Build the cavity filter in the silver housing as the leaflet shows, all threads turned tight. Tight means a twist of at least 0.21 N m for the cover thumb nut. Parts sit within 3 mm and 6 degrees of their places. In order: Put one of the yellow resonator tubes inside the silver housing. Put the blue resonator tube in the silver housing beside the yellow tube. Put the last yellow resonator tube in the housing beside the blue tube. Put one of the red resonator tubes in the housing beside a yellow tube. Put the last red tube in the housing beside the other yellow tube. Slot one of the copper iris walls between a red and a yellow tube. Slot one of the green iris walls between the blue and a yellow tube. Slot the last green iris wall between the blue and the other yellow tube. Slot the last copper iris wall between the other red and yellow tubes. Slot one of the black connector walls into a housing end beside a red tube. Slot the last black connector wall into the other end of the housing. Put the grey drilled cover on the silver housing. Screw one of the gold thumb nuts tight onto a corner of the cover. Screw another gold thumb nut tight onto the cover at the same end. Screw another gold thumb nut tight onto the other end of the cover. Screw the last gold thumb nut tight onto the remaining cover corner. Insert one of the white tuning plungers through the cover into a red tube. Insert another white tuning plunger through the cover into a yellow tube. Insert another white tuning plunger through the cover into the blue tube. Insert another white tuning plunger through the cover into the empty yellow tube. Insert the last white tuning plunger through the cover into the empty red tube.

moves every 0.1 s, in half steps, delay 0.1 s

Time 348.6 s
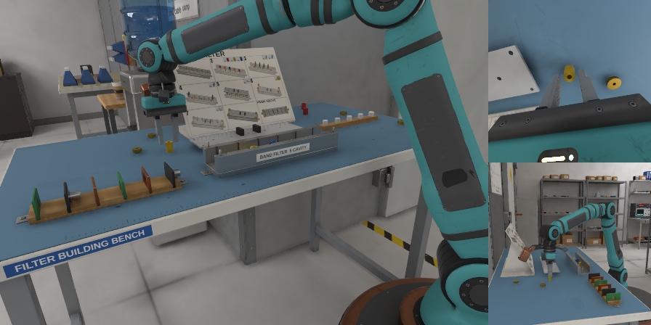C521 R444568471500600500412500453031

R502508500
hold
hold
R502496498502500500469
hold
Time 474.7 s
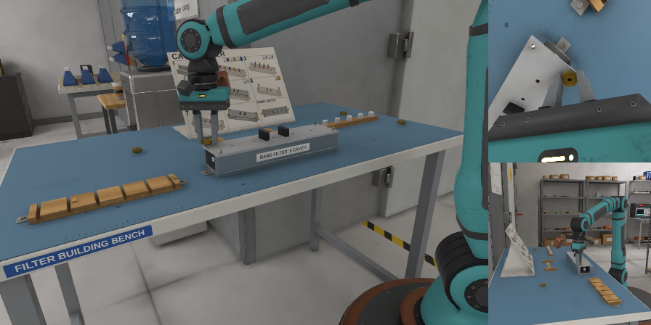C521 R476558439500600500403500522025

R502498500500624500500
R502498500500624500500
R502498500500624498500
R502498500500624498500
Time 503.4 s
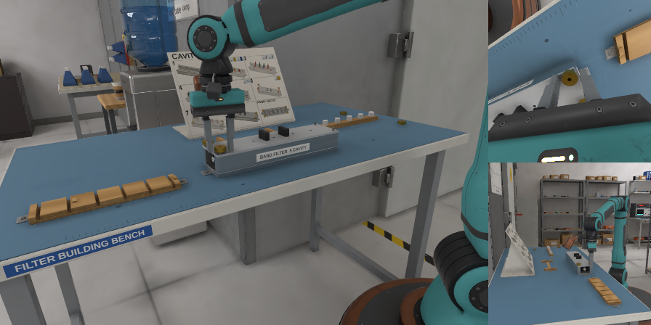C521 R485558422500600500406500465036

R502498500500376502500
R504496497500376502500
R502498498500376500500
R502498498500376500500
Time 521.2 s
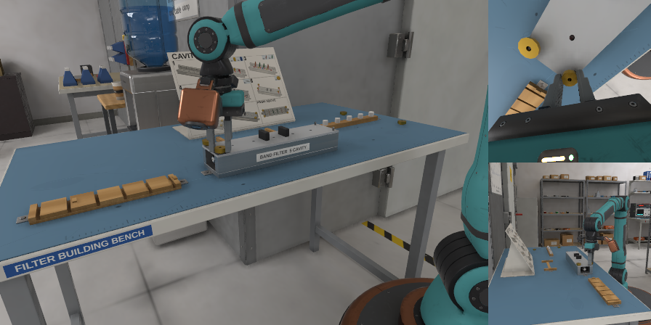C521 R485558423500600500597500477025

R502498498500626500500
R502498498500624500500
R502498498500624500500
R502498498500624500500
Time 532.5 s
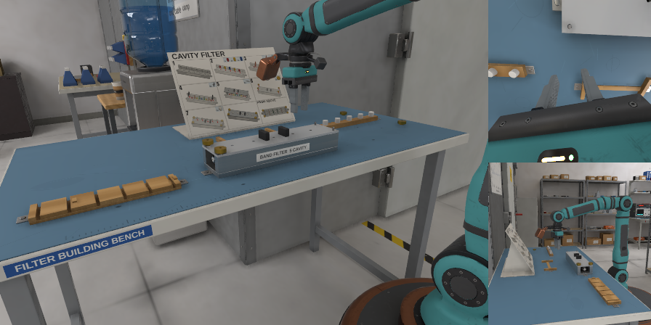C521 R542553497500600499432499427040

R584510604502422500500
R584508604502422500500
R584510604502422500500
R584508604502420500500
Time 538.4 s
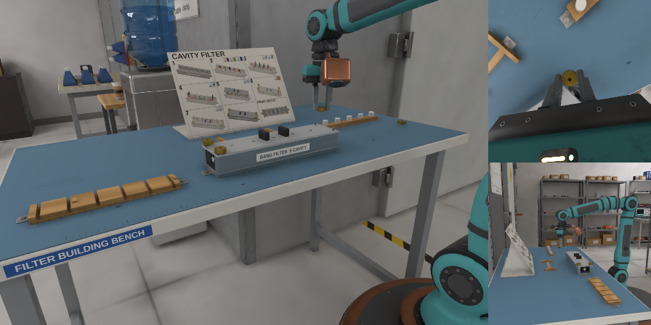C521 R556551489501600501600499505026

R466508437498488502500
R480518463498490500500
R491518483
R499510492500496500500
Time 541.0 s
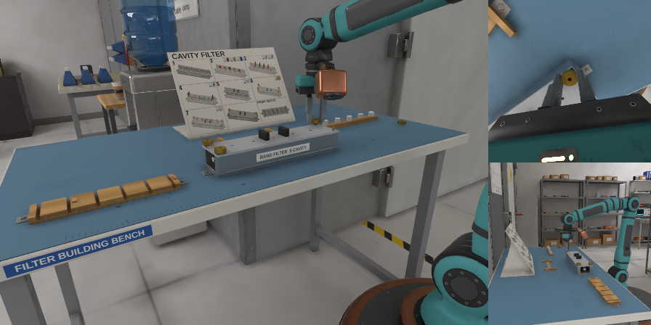C521 R550557479500600500600500499026

R502500498500624500500
R502500498500626500500
R502500498500626500500
R502500498500626500500
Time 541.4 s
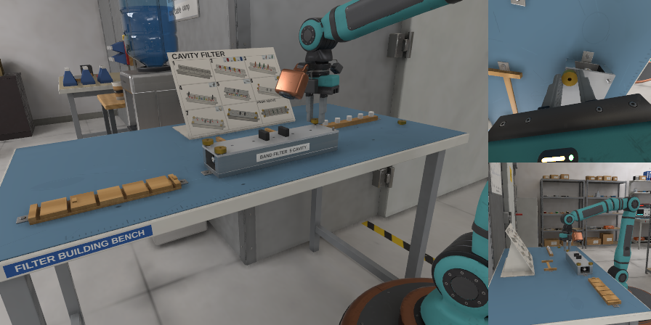C521 R550557479500600500571500429026

R502500498500624500500
R502500498500624500500
R502500498500624500500
R502500498500626500500
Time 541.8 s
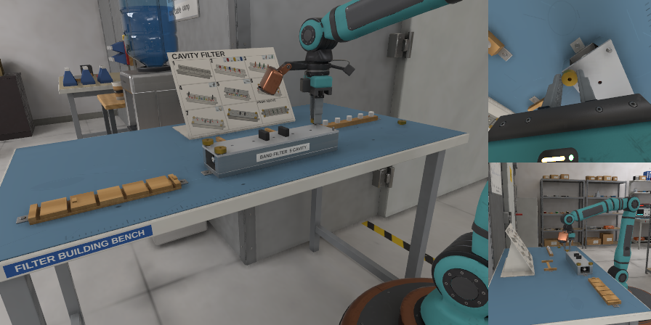C521 R550557479500600500500500400026

R502500498500626500500
R500500498500626500500
R500500500502624500500
R502500500500624500500
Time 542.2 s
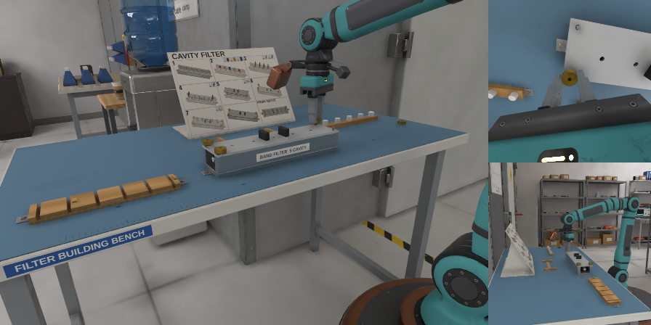C521 R550557479500600500429499430026

R502500500500624500500
R502500500500626498500
R502500500500626498500
R502500500502624498500
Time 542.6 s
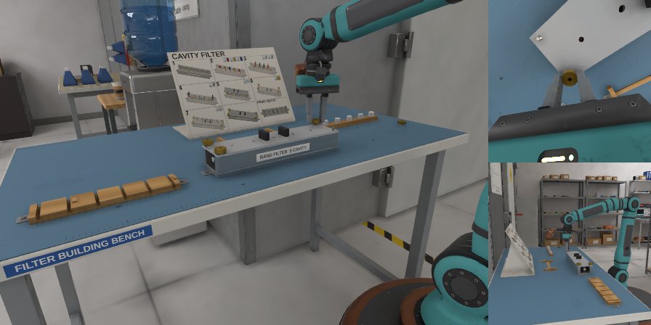C521 R550558479499600499400500500026

R502500500502624498500
R502500498500624500500
R502500498500624500500
R502500498500624500500
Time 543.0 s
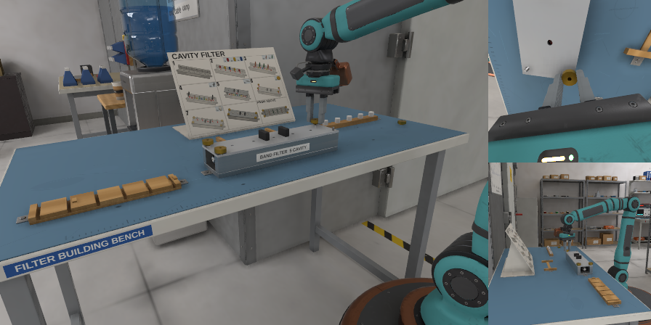C521 R550558479499600500430500571025

R502500498500624500500
R502500498500624500500
R502500498500624500500
R502500498500624500500
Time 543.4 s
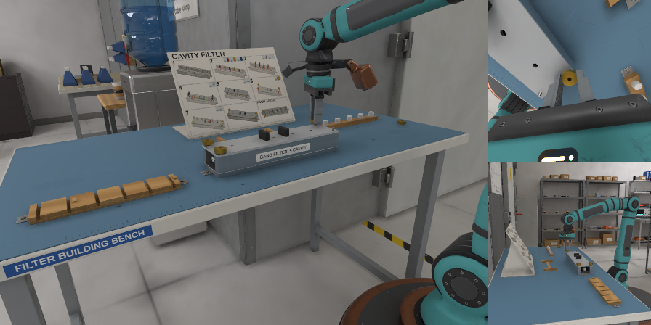C521 R550558479500600500500500600025

R502500498500618500500
R500500500500582500500
hold
hold
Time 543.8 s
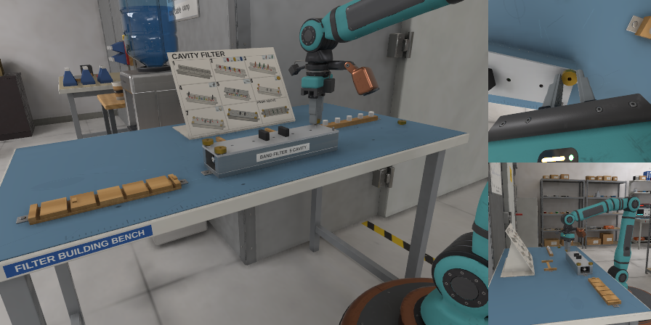C521 R550558479500600500560500580025

hold
R502500500500500500500
R500498498
hold
hold
hold
R500498498500500500500
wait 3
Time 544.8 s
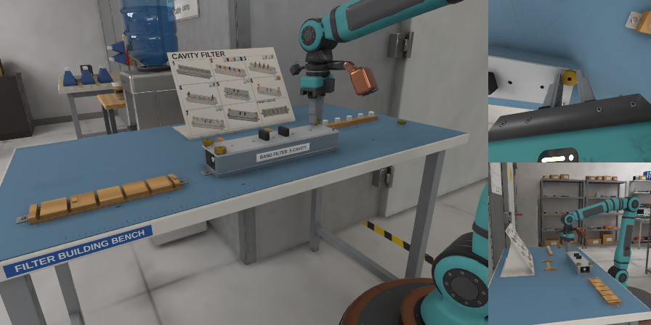C521 R550558479500600500562500579025

R500498498500500500511
hold
R502498498500498500500
R502498498500472500500
R502500500500432500500
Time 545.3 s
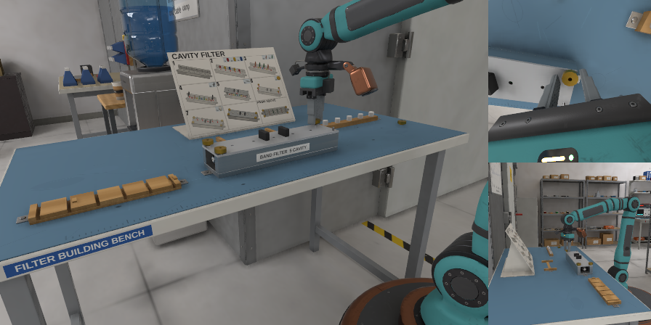C521 R550558479500600500562500579036

R502500500500398500500
R502500500500382500500
R502498498500376500500
R500498498500376500500
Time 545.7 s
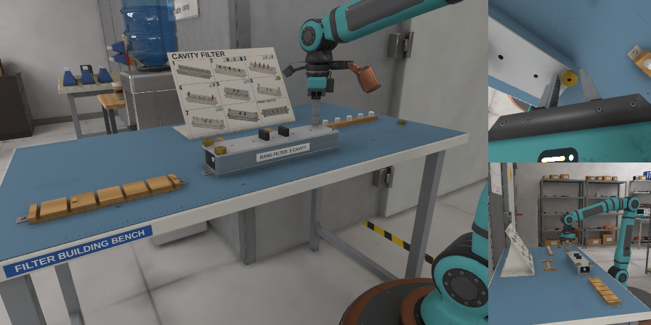C521 R550558479500600500514500599036

R500498498500376500500
R502498498502376500500
R502498498502376500500
R502498498500376502500
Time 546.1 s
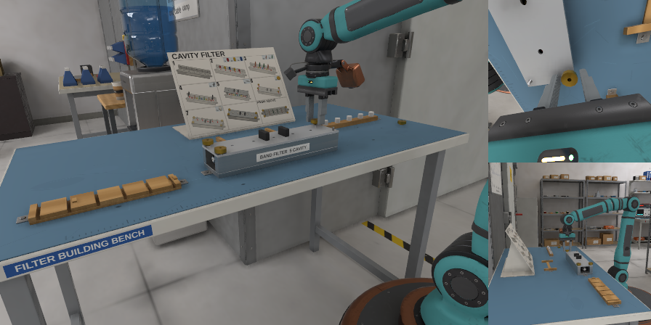C521 R550558479500600499439501580036

R502498498500376500500
R502498500500376500500
R502496498500376502500
R500498500500376502500
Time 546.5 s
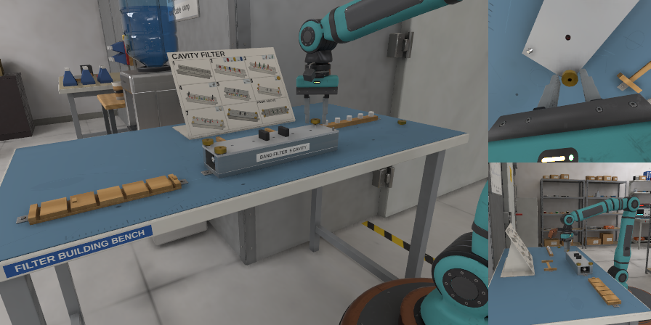C521 R550558479501600500401501513036

R502498498500376502500
R502498498500376500500
R502498498500376500500
R500498500500376502500
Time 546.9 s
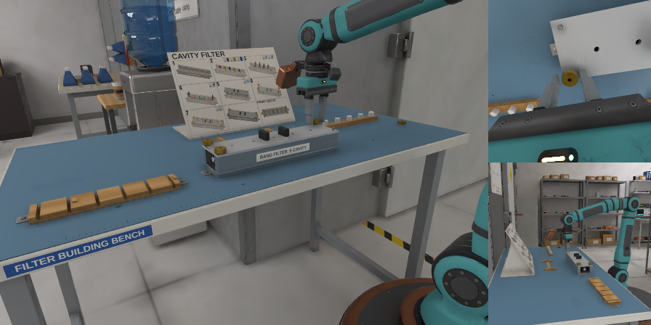C521 R550558479500600500420500439036

R500498500500376502500
R502496498500376500500
R502498498500376500500
R502498498500376500500
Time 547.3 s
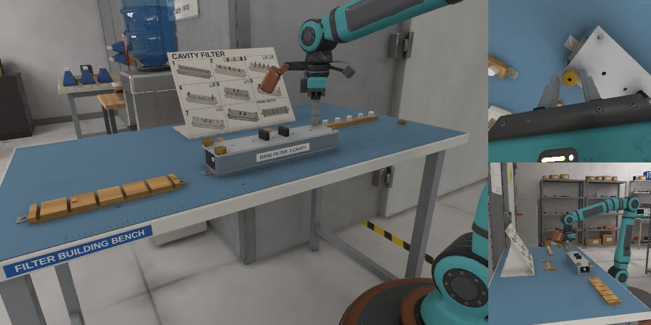C521 R550558479500600500487500401036

R502498500498376500500
R502498500498376500500
R502498500500376500500
R500498498500376500500
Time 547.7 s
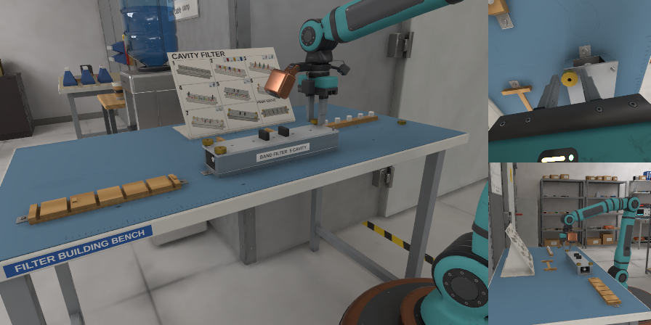C521 R550558479500600500561500420036

R500498498500376500500
R500498498500376498500
R502498498500398500500
R502498498500440500500
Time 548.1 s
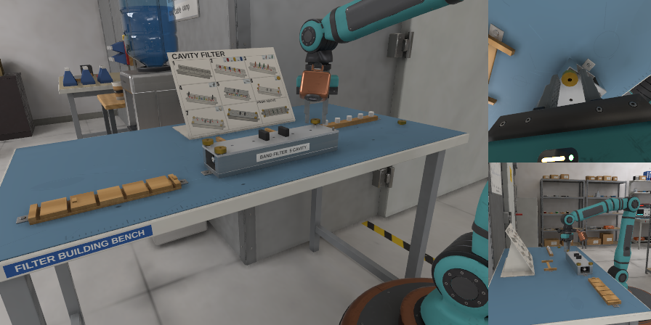C521 R550558479500600500599500487036

hold
hold
R502498498500502498464
hold
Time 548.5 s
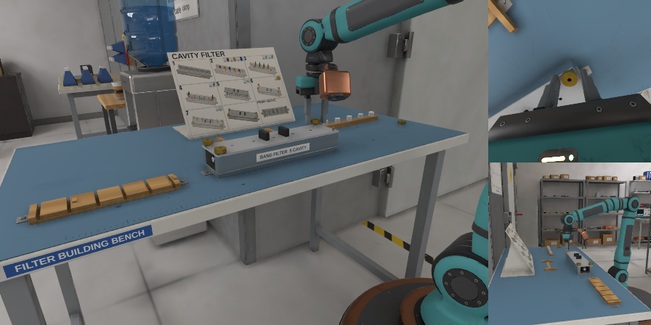C521 R550558479500600500599500513036

hold
R502496498500500500500
R502498498500524500500
R502498498500564500500
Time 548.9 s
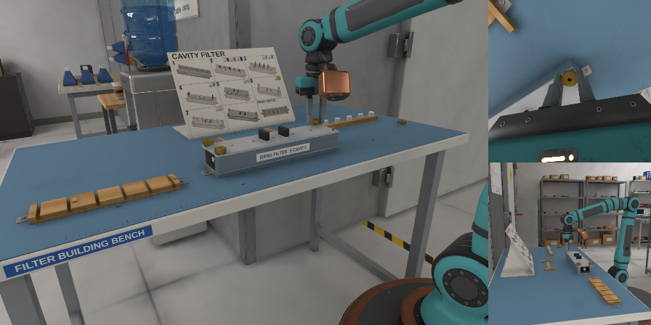C521 R550558479500600500599500513025

R502498498500602500500
R502498498500620500500
R502498498500624500500
R502498498500624500500
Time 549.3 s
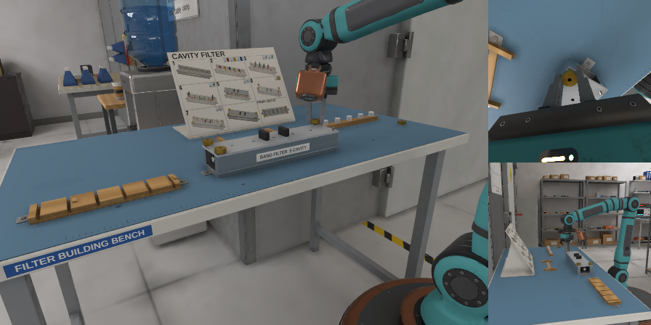C521 R550558479500600500592500461025

R502498498500624500500
R502498498500624500500
R502498498500624500500
R502498498500624500500
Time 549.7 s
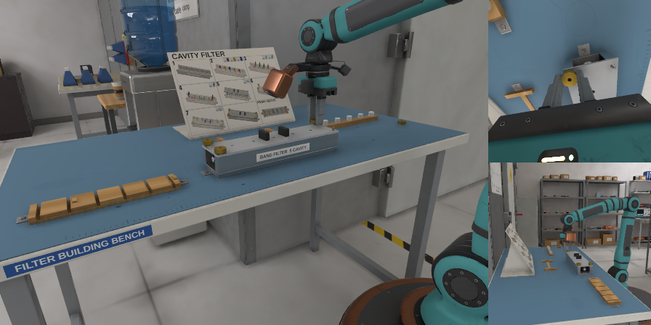C521 R550558479500600500538500407025

R502498498500624500500
R502498498500624500500
R502498498500624500500
R502498498500624500500
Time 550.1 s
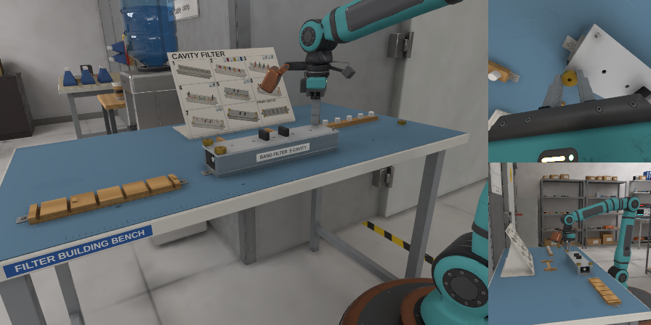C521 R550558479500600500461500408025

R502498498500624500500
R502498498500624500500
R502498498500624500500
R502498498500624500500
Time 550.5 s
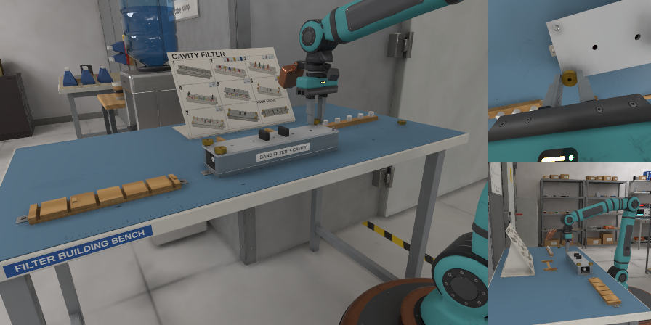C521 R550558479500600500408500462025

R502498498500624500500
R502498498500624500500
R502498498500624500500
R502498498500624500500
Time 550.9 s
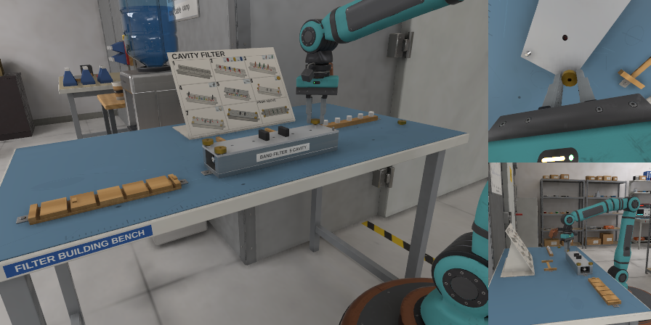C521 R550558479500600500408500538025

R502498498500624500500
R502498498498624500500
R502498498498624500500
R502498498500624500500
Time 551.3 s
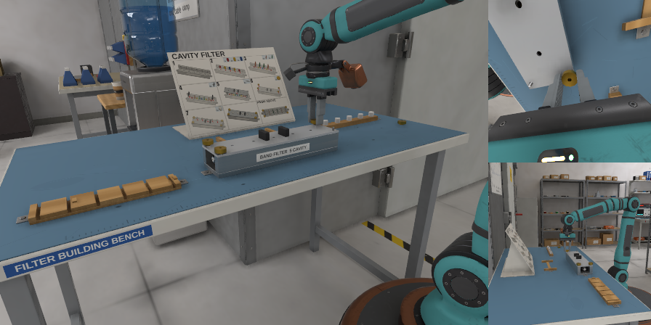C521 R550558479500600500462500592025

R502498498500624500500
R502498498500624500500
R502498498500600500500
R502498498500560500500
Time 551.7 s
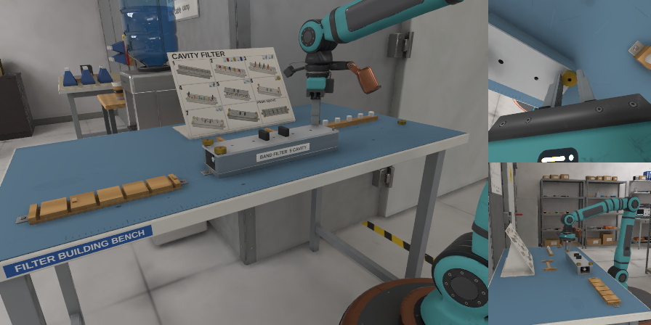C521 R550558479500600500538500592025

hold
hold
hold
R502498498500500500511
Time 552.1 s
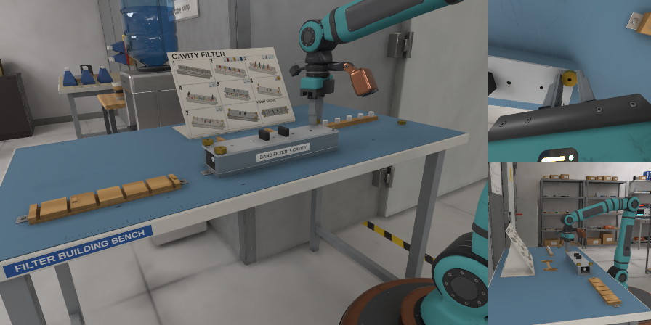C521 R550558479500600500561500579025

hold
hold
hold
R500496500500492500500
R500496500500456500500
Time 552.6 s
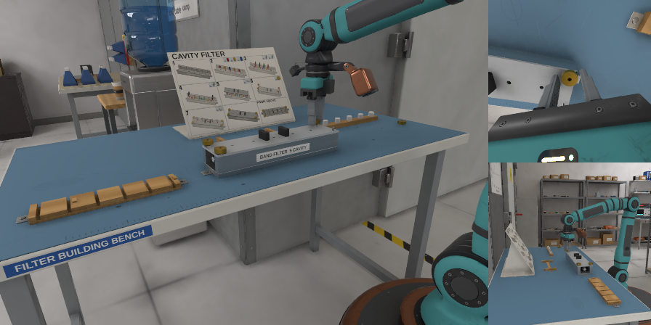C521 R550558479500600500561500579036

R502498500500414500500
R502498498500386500500
R502498498500378500500
R500498498500376500500
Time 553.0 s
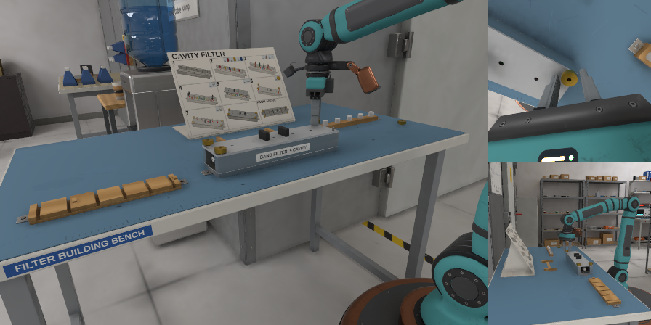C521 R550558479500600500522500597036

R500498498500376500500
R502498498500376500500
R502498498500376502500
R502498498500376502500
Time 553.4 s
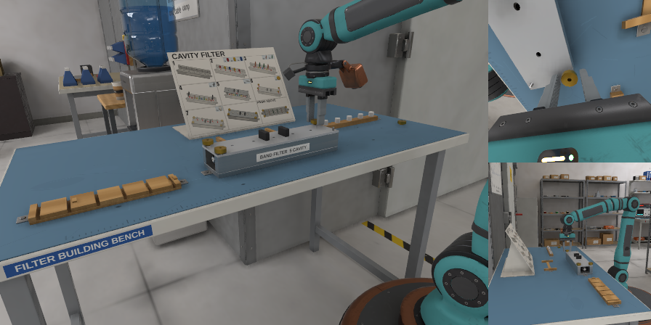C521 R550558479500600499447501585036

R502498498502376502500
R502498498502376500500
R502498498502376500500
R500498500500376500500
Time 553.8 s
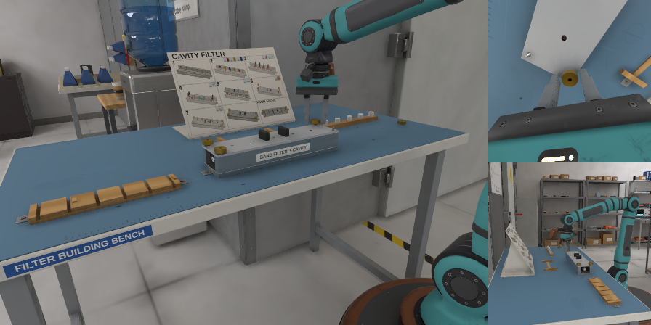C521 R550558479500600500403500523036

R502498500500376502500
R502498500500376502500
R502496498500376500500
R500496498500376500500
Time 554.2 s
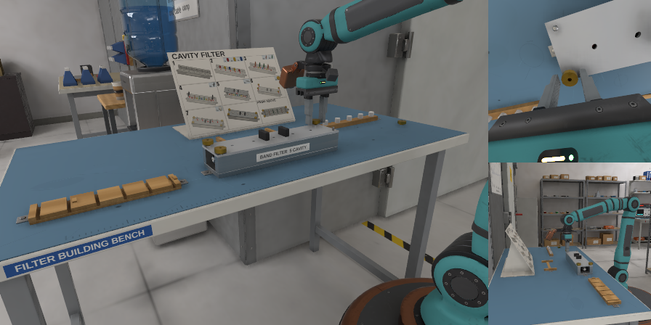C521 R550558479500600500415500447036

R500498498500376500500
R502498500498376500500
R502498498498376500500
R502498500498376500500
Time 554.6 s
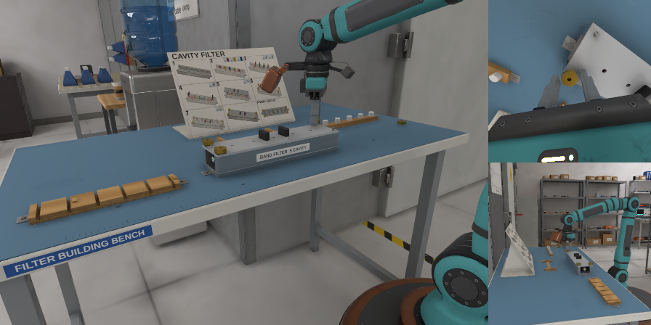C521 R550558479500600500478500403036

R502498498500376502500
R502498498500376500500
R502498498500376500500
R500498500500376500500
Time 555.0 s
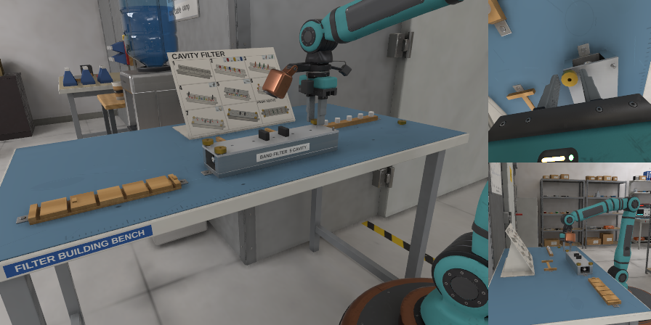C521 R550558479500600500553500415036

R500498500500376500500
R502498498500376500500
R502498498500382498500
R502498498500420498500
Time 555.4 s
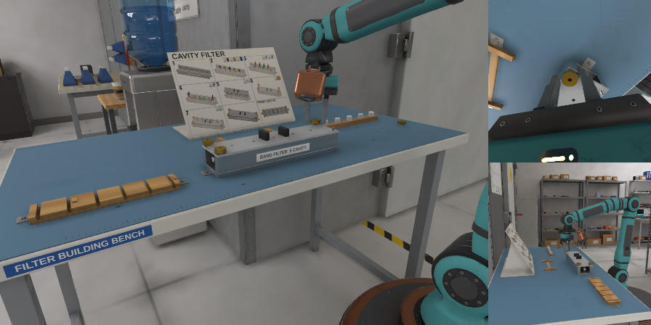C521 R550558479500600500597501478036

R500498498500460498500
R500498498500490500500
R502498498500500500464
R502498500
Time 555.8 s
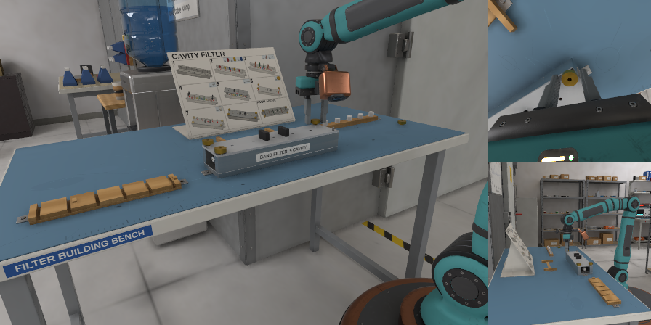C521 R550558479500600500599500514036

hold
hold
R502498498500508500500
R502498498500544500500
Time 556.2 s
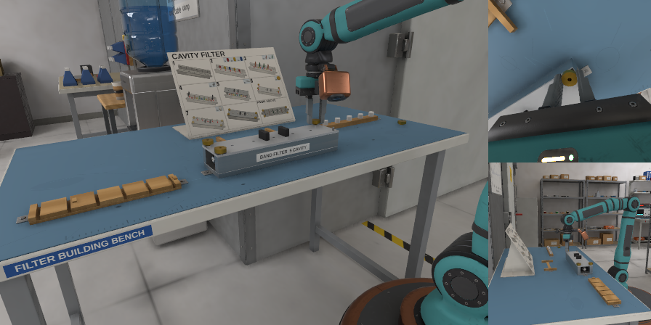C521 R550558479500600500599500513025

R502498498500584500500
R502498498500612500500
R502498500500622500500
R502498500500624500500
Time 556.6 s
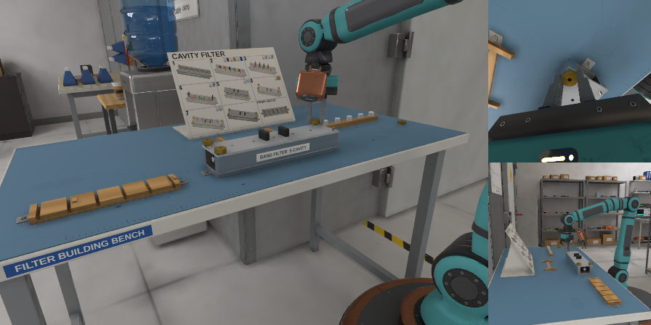C521 R550558479500600500593500462025

R502498500500624500500
R502498498500624500500
R502498498500624500500
R502498498500624500500
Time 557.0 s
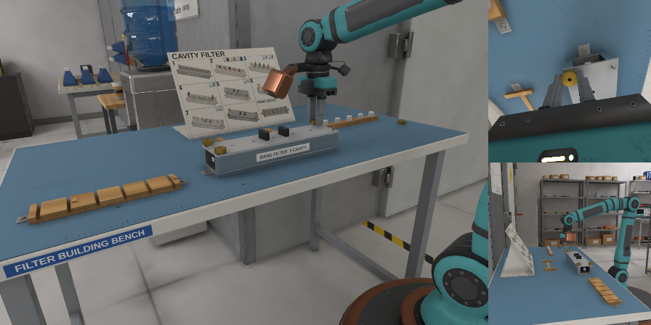C521 R550558479500600500539500408025

R502498498500624500500
R502498498500624500500
R502498498500624500500
R502498498500624500500
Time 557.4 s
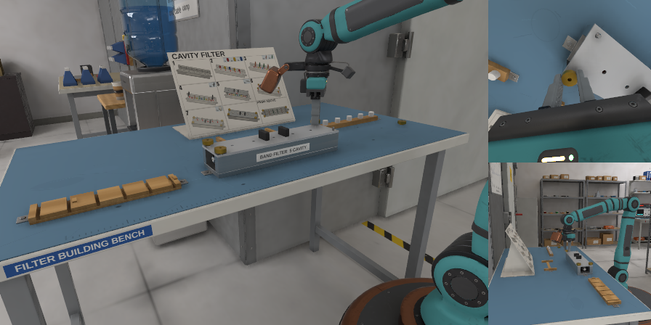C521 R550558479500600500462500407025

R502498498500624500500
R502498498500624500500
R502498498500624500500
R502498498500624500500
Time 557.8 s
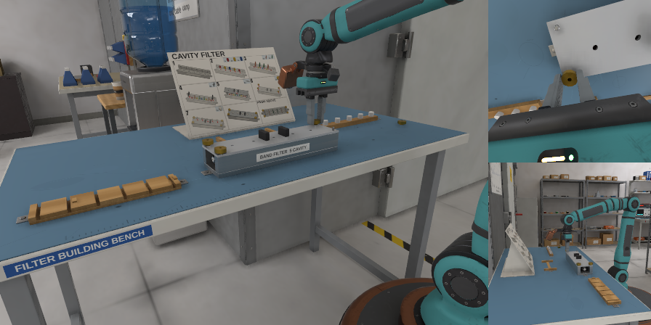C521 R550558479500600500408500461025

R502498498500624498500
R502498498500624498500
R502498498500624498500
R502498498500624500500
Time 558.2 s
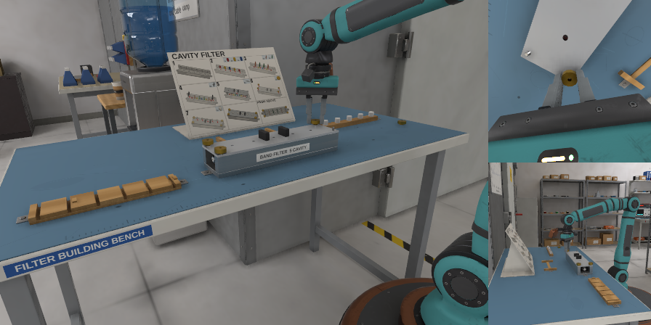C521 R550558479500600500407500538025

R502498498500624500500
R502498498500624500500
R502498498500624500500
R502498498498624500500
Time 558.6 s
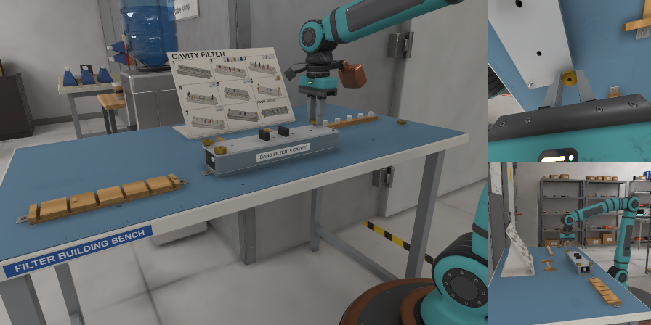C521 R550558479500600500461499592025

R502498498498624500500
R502498498498626500500
R502498498498618500500
R502498498500582500500
